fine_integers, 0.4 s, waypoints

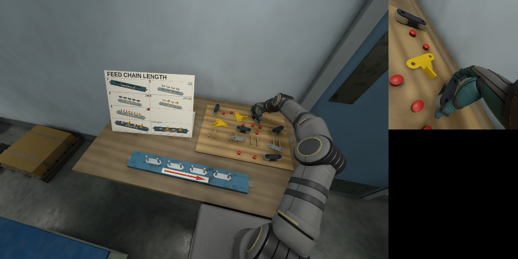R 687 -19 888, 0 1 -100, 94 35 1, 73, tips 12 -4 105, 21 82 105, 5 80 106. Base. Head 13 50. Camera 15 176 1504, 62 14 -77, 23 -97 0
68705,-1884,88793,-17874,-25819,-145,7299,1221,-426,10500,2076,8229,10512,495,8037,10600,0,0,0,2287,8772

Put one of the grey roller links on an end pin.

68142,-1061,93098,-17323,-26166,-110,5774,1271,820,10693,1990,7189,10632,516,7731,10609,5,5,0,2287,8772
